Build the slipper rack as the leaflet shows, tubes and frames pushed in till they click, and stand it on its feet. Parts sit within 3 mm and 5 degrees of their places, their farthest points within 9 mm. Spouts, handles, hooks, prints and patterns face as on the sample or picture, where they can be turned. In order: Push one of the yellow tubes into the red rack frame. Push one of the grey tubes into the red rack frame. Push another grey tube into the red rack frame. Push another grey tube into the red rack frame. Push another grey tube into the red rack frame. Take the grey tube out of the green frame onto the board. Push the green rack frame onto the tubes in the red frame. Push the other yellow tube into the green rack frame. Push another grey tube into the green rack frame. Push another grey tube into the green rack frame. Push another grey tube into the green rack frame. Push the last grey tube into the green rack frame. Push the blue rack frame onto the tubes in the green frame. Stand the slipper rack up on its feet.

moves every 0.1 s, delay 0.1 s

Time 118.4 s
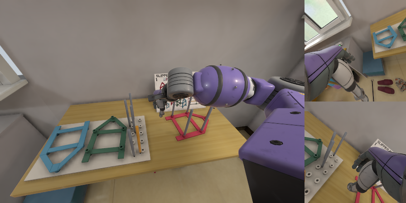C538 R505583337499600503473497596040t515520624i524575625m506574625r490540566e590543310 L373555209500600500556500417096t515512623i521394624m504394625r487393622e409563147 E466538

R461490462499502500500t500504499i500497499m500497499r500500499e441519527
R460491464499503500500t500498500i500499500m500501500r500500501e437508526
R458492466499503499500m500501500e433495523
R454494472500503499500e432485519
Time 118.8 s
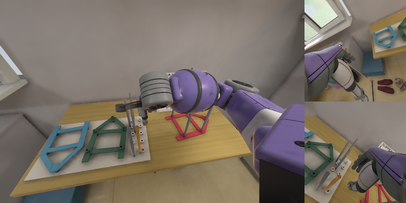C538 R488579322498600503477497597036t515522624i523573625m506573625r490540565e567551321 L373555209500600500556500417096t515512623i521394624m504394625r487393622e409563147 E466538

R451499481499502499500i500501500e437482512
R449505493499502500500e445481507
R450509507499502500500e457477503
R453513520499503500500e467475500
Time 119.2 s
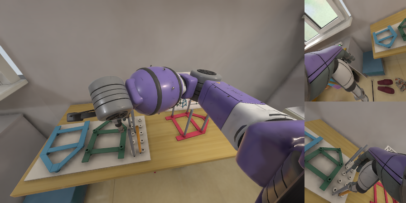C538 R468579316500600502480498598038t515520624i524573625m506573625r490540566e540544327 L373555209500600500556500417096t515512623i521394624m504394625r487393622e409563147 E466538

R459516531499503501500e475481498
R465519537e481495497
R468522540500502501500e483506497
R471525540500502501500e482511496
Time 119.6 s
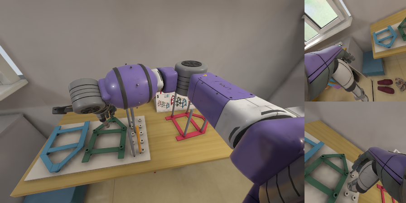C538 R451586329500600501484499599038t515520624i524574625m506573625r490540566e528537327 L373555209500600500556500417096t515512623i521394624m504394625r487393622e409563147 E466538

R473529538500502501500e482518494
R475536535499502501500
R478541531500502501500
R483547526
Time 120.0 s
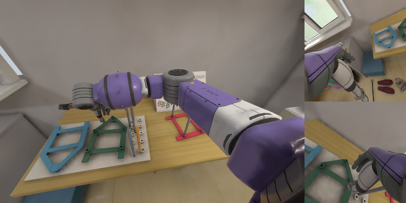C538 R439601345500600500488500599038t515520624i524574625m506574625r490540566e517545323 L373555209500600501556500417096t515512623i521394624m504394625r487393622e409563147 E466538

R486551521500501501500
R491550515500501501500
R495546509
R499536504e493516491
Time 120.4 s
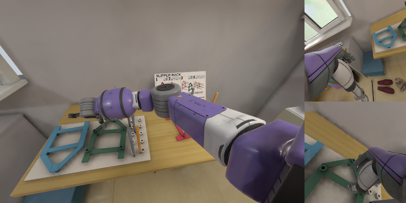C538 R434620351500600500489500599038t515520624i524574625m506574625r490540566e510555317 L373555209500600501556500417096t515512623i521394624m504394625r487393622e409563147 E466538

R501526502e496510494
R501515501e498506497
hold
hold
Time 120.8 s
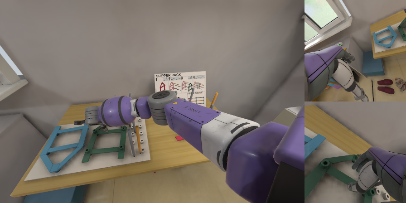C538 R434628351500600500489500599038t515520624i524574625m506573625r490540566e509558316 L373555209500600500556500417096t515512623i521394624m504394625r487393622e409563147 E466538

hold
hold
R501506500
R501512500
R500518500
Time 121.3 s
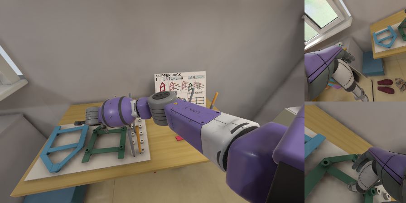C538 R434630351500600500489500599038t515520624i524574625m506573625r490540566e509560315 L373555209500600501556500417096t515512623i521394624m504394625r487393622e409563147 E466538

R500520501500501499500
R500519501
R500514500
hold
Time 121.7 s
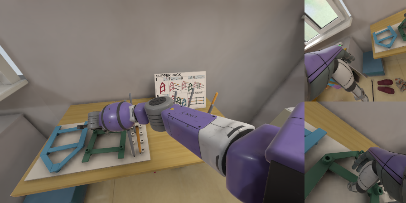C538 R433635352500600500490500600038t515520624i524574625m506574625r490540566e506562313 L373555209500600501556501417096t515512623i521394624m504394625r487393622e409563147 E466538

R504511499
R500502503500500500500
hold
R500502502500500500500
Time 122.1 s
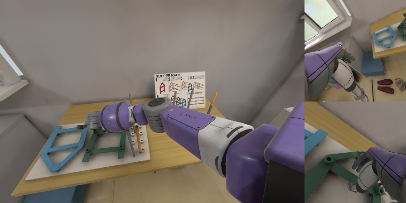C538 R432635353499600501490499600038t515520624i524574625m506573625r490540566e505563313 L373556209500600501556501417096t515512623i521394624m504394625r487393622e409564148 E466538

hold
R501502502500500499500
R499502502500500500500
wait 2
R499499502500500500500
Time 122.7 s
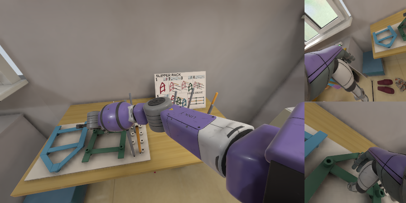C538 R432635353498600501490499600038t515520624i524574625m506573625r490540566e506562313 L373555209500600501556501417096t515512623i521394624m504394625r487393622e409563147 E466538

R498496503
R498493504
R498492504
hold
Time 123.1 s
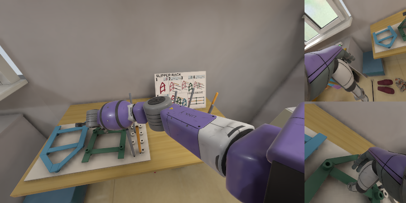C538 R431633354498600501490499600038t515520624i524574625m506573625r490540566e505562312 L373555209500600501556501417096t515512623i521394624m504394625r487393622e409563147 E466538

hold
hold
hold
R500500500
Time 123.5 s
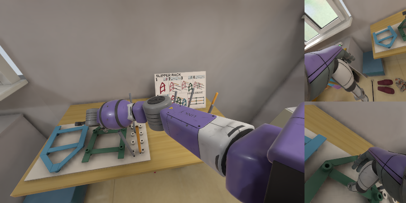C538 R431632354498600501490499600038t515520624i524574625m506573625r490540566e505561313 L373555209500600501556501417096t515512623i521394624m504394625r487393622e409563147 E466538

hold
hold
hold
hold
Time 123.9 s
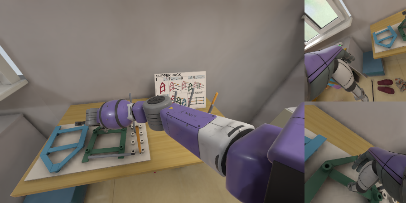C538 R431632354498600501490499600038t515520624i524574625m506573625r490540566e505561313 L373555209500600501556501417096t515512623i521394624m504394625r487393622e409563147 E466538

hold
hold
hold
R500497500
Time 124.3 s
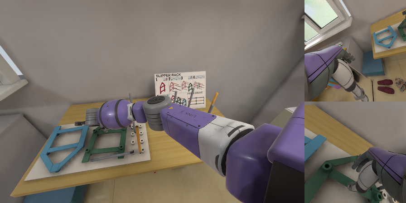C538 R431632354498600501490499600038t515520624i524574625m506573625r490540566e505561313 L373555209500600501556501417096t515512623i521394624m504394625r487393622e409563147 E466538

R500492500
R500485500
R500481500
R501483500
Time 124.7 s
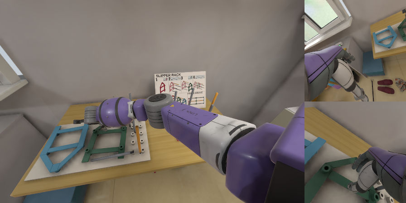C538 R431626354498600501490499600038t515520624i524574625m506573625r490540566e506559314 L373555209500600501556501417096t515512623i521394624m504394625r487393622e409563147 E466538

R500489500
R500495500
hold
hold
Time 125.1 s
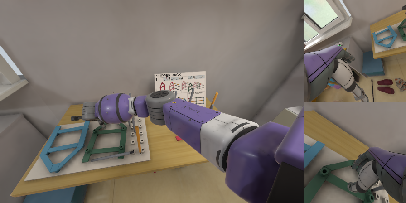C538 R431623354498600501490499600038t515520624i524574625m506573625r490540566e507557315 L373555209500600501556500417096t515512623i521394624m504394625r487393622e409563147 E466538

hold
Rt500499501i500501501m500499500
Rt500492502i499509502m499491496
Rt500485502i496519502m499478480
Rt500475500i495526499m500472461
Rt500479498i493522496m501481457
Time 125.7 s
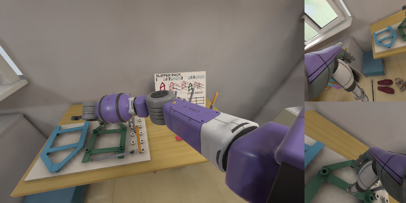C538 R431623354498600501490499600052t515505626i520593627m505551604r490540566e507557315 L373555209500600501556500417096t515512623i521394624m504394625r487393622e409563147 E466538

Rt500484497m501493472
Rt500491498
Rm500500496
hold
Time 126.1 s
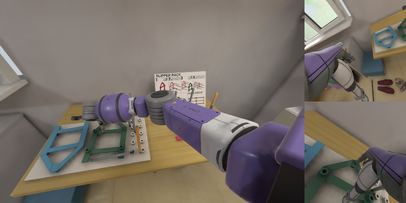C538 R431623354498600501490499600071t515488623i515605624m506544575r490540566e507557315 L373555209500600501556500417096t515512623i521394624m504394625r487393622e409563147 E466538

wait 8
R501496496t500509502i500490502
R503492492t500515502i500484502
R505490484500500498500t500515501i500484501
R507491477500500496500t500510500i500489500
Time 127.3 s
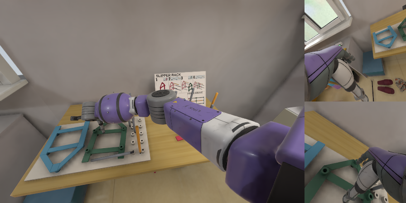C538 R432621352498600501490499600054t515499625i515593626m506544574r490540566e509557317 L373555209500600501556500417096t515512623i521394624m504394625r487393622e409563147 E466538

R508493474501500494500t500508499i500489499e500494502
R508495474501500491500t500510500i500488500
R507497476500500490500t500511500i500488500
R507499478500500489500t500511500i500488500
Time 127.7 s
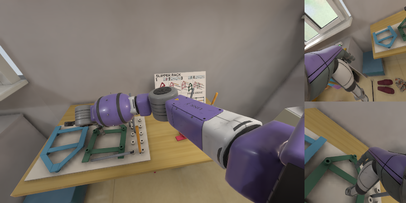C538 R435619342508600502490498599035t515511625i515578625m506544574r490540566e508555317 L373555209500600501556500417096t515512623i521394624m504394625r487393622e409563147 E466538

R507500480501500489500t500509500i500489500
R507502482501500489500t500509500i500495500
R507504482500500489500t500509500i500496500
R507505483500500490500t500503499i500495499
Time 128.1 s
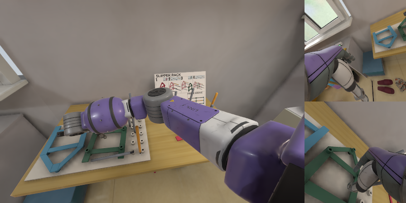C538 R439619334523597504490499599018t515522625i516567625m506543574r490540566e504555314 L373555209500600501556500417096t515512623i521394624m504394625r487393622e409563147 E466538

R507505483501500490500t500501500i500498500
R507506483501500489500t500501500
R506506482501500489500t500506499i500496499m500500499r500500499
R506506481501500489500t500502500i499500500m500500501r500499500e486502490
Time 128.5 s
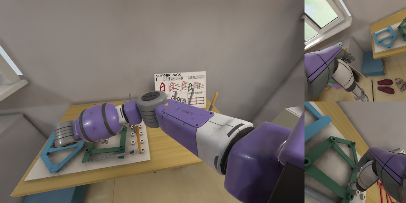C538 R442621327537593504490499599013t515526624i516565625m506543574r490540566e499557310 L373555209500600501556500417096t515512623i521394624m504394625r487393622e409563147 E466538

R506506480501500489500t500503499i500498499m500500501e486502489
R506506480500500490500t500500501i500503501m500500501r500500501e487504488
R506509477500500490500e488508486
R507511477501500491500e490514485
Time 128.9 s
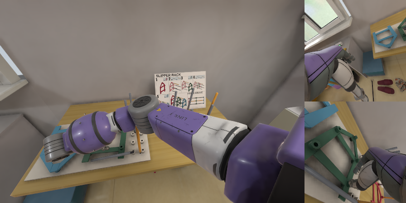C538 R445623319549587505490500599009t515529624i516564625m506543575r490540566e495558307 L373555209500600501556501417096t515512623i521394624m504394625r487393622e409563147 E466538

R505513484501500494500e494516487
R502512492500500497500e497513491
R501508498
R500503499
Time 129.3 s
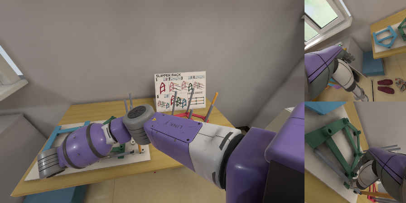C538 R447627313557582506490500599011t515529625i516566626m506543575r490540566e492563302 L373555209500600501556500417096t515512623i521394624m504394625r487393622e409563147 E466538

R500500500500500500500
hold
R500501500
R500505500
R500511501e501509495
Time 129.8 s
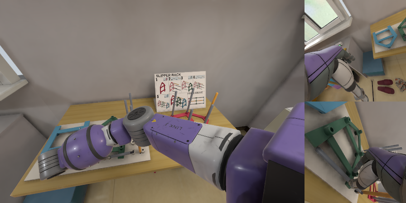C538 R448628312557582506490500599011t515529625i516566626m506543575r490540566e492564301 L373555209500600501556500417096t515512623i521394624m504394625r487393622e409563147 E466538

R500516501500499500500e502515492
R500519500
R500516500
R500511500
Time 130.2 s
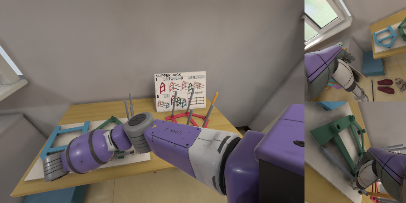C538 R448635312557582506489500599011t515529625i516566626m506543575r490540566e492569298 L373555209500600501556500417096t515512623i521394624m504394625r487393622e409563147 E466538

hold
R500502500i499500500
hold
hold
Rt500505500i500497500
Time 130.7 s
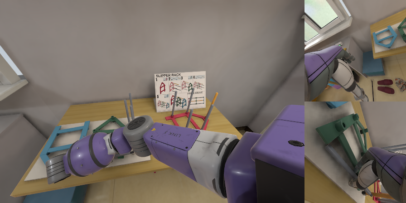C538 R447637313557582506489500599010t515529625i515565626m506543575r490540566e492570297 L373555209500600501556500417096t515512623i521394624m504394625r487393622e409563147 E466538

Rt500507500i501494500
hold
Rt500506500i501494500
Rt500503499i500497499
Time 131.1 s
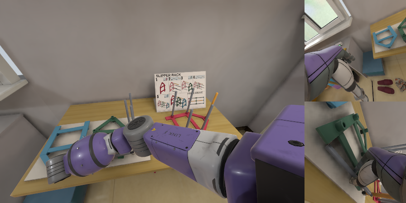C538 R448637313557582506489500599002t515534625i516560626m506543575r490540566e492570297 L373555209500600501556500417096t515512623i521394624m504394625r487393622e409563147 E466538

Rt500506498i500495498m500500499r500500499
Rt501510496i501491496m500500497r500500497
Rt501513496i502489496
Rt501512496m500500497r500500497
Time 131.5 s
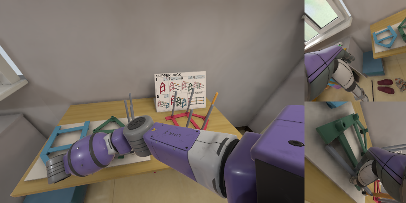C538 R448637313557582506489500599000t515536624i516559625m506544572r490540564e492570297 L373555209500600501556500417096t515512623i521394624m504394625r487393622e409563147 E466538

Rm500500497r500500497
Rm500500497r500500497
Rm500500497r500500497
hold
R500499500t501510497m500500497r500501497
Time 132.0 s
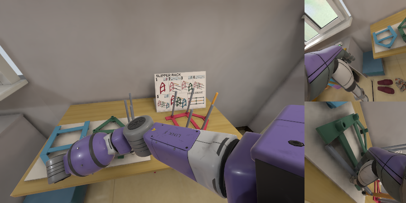C538 R448637313557582506489500599000t515537624i516559625m506544568r490540560e492570297 L373555209500600501556500417096t515512623i521394624m504394625r487393622e409563147 E466538

R500496500
R500491499m500500497r500501498
R501486498
R501481497i501490497m500500497r500501499
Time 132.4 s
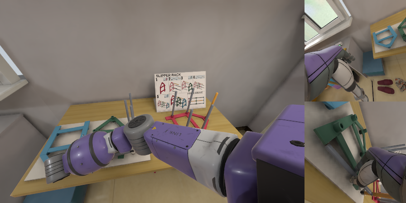C538 R448634312557582506489500599000t515536624i516559625m507544565r490542557e493569299 L373555209500600501556500417096t515512623i521394624m504394625r487393622e409563147 E466538

R501476496m500501498r500501499e501487510
R500473495t501509497r500501499e497477512
R500478497500500500500m500501499r500501499e496476511
R500485498e497481507
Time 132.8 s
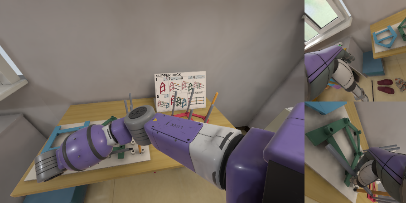C538 R448625310557582507488500599000t515536624i516559625m507545563r490543556e493564302 L373555209500600501556500417096t515512623i521394624m504394625r487393622e409563147 E466538

R501493499e498490503
hold
R500500500
hold
R500499500
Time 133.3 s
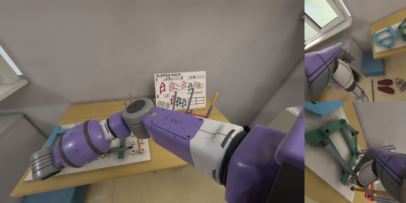C538 R448622310557582507489500599001t515536624i516559625m507545563r490543556e492559304 L373555209500600501556500417096t515512623i521394624m504394625r487393622e409563147 E466538

R500494500
R500488500e499488504
R500479500500500501500e498477508
R500471500500501503500e499469510
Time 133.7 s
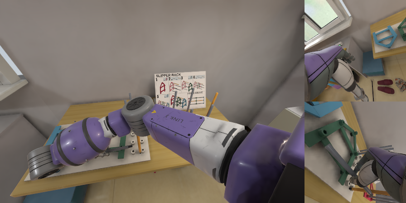C538 R448617310556582507489500599001t515536624i516559625m507545563r490543556e491554306 L373555209500600501556500417096t515512623i521394624m504394625r487393622e409563147 E466538

R501462500501502506500e504463514
R501455501502502510500e508459515
R503452501502503512500e511456515
R503451501502504513500e512449512
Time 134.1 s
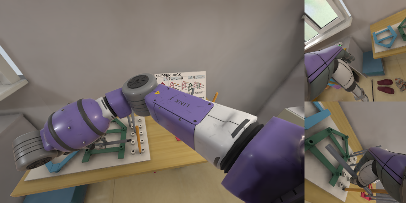C538 R448600310545589507492496600001t515536624i516559625m507545563r490543556e494537312 L373555209500600501556501417096t515512623i521394624m504394625r487393622e409563147 E466538

R504452502502504514500e513444508
R504452503503504515500e517442505
R504455503503504516500e521445502
R505459503502504515500e521452499
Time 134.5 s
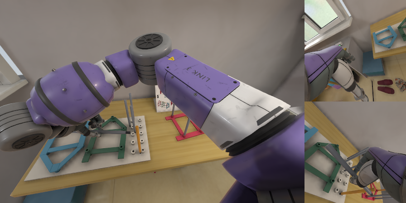C538 R449581311525596509498491600001t515536624i516559625m507545563r490543556e501514314 L373555209500600501556500417096t515512623i521394624m504394625r487393622e409563147 E466538

R506459505502505515500e525462501
R507463506502505515500e527469501
R508463509503504516500e530469500
R511469513503504515500e534477503
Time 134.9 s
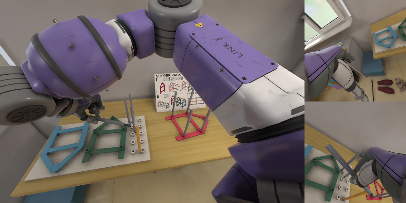C538 R451567314506599511506489599001t515536624i516559625m507545563r490543556e509503315 L373555209500600501556500417096t515512623i521394624m504394625r487393622e409563147 E466538

R516475518503504515500e539488508
R520481523503504516500e544496511
R523486525503504516500e547501511
R525488524503504515500e546505509
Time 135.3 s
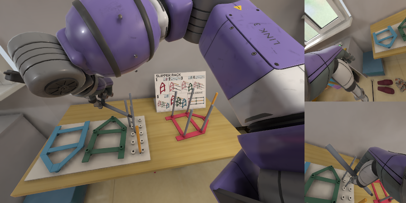C538 R458556323482597516516487598001t515536624i516559625m507545563r490543556e530496318 L373555209500600501556500417096t515512623i521394624m504394625r487393622e409563147 E466538

R526487522503504515500e549506507
R527490520503504515500e549514507
R529499520503504516500
R529509519503504516500
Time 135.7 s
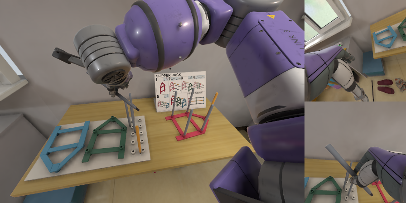C538 R467552331464591521523487596001t515536624i516559625m507545563r490543556e546500321 L373555209500600501556501417096t515512623i521394624m504394625r487393622e409563147 E466538

R526519517503504515500
R524525515503504515500
R522530514503504516500
R521533512503504516500
